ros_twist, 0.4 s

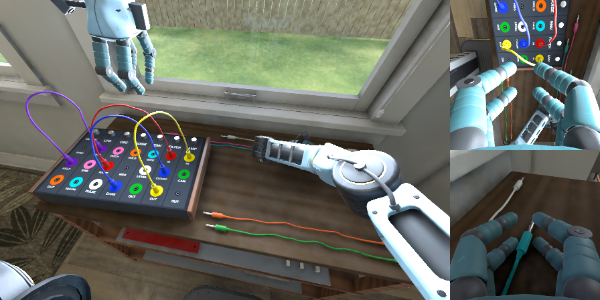R 610 -232 27, 30 -89 -35, -95 -32 0, 17, tips 19 -16 131, 19 17 131, -19 18 131, -19 -17 131. L 430 244 361, 0 8 -100, 100 1 0, 20, tips 19 18 131, 19 -18 131, -19 -19 131, -19 19 131. Base. Camera 131 15 536, 66 12 -75, 18 -98 0

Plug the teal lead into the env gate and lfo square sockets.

right_twist: {linear: {x: 0.000, y: 0.000, z: 0.000}, angular: {x: 0.00, y: 0.00, z: 0.00}}
right_gripper: {position: 0.002}
right_thumb: {thumb_x: 0.000, thumb_y: 0.017, thumb_z: 0.000}
right_index: {index_x: 0.000, index_y: -0.013, index_z: 0.000}
right_middle: {middle_x: 0.000, middle_y: -0.012, middle_z: 0.001}
right_ring: {ring_x: 0.000, ring_y: 0.010, ring_z: 0.000}
left_twist: {linear: {x: 0.000, y: 0.000, z: 0.000}, angular: {x: 0.00, y: 0.00, z: 0.00}}
left_gripper: {position: 0.020}
left_thumb: {thumb_x: 0.000, thumb_y: 0.000, thumb_z: 0.000}
left_index: {index_x: 0.000, index_y: 0.000, index_z: 0.000}
left_middle: {middle_x: 0.000, middle_y: 0.000, middle_z: 0.000}
left_ring: {ring_x: 0.000, ring_y: 0.000, ring_z: 0.000}
cmd_vel: {linear: {x: 0.000, y: 0.000}, angular: {z: 0.000}}
